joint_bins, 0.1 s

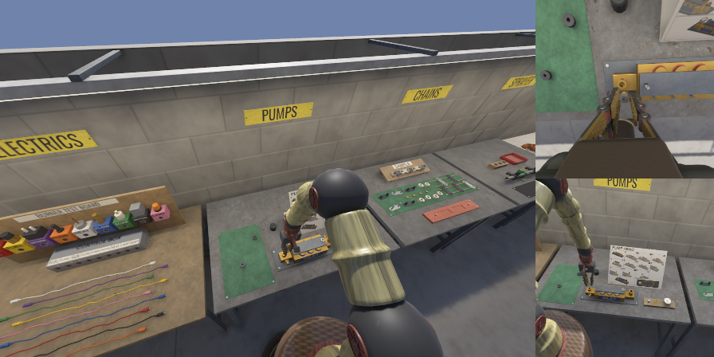R joints -14 17 42 99 2 21 -8, 491 121 134, 0 1 -100, 35 -94 -1, 20. Torso joints 415. Base. Camera 61 199 1058, 72 5 -69, 7 -100 0

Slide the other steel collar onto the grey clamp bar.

133 131 127 125 128 129 123 30 128 128 128 128
